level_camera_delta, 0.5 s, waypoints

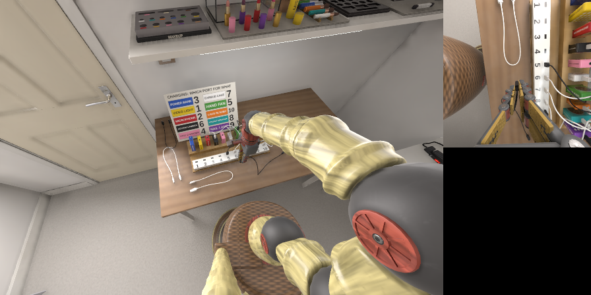R 109 672 332, -2 100 -1, -26 0 97, 7. Base. Camera 821, 0 86 51, 100 0 0

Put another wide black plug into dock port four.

R388513563504501486493 B500500500
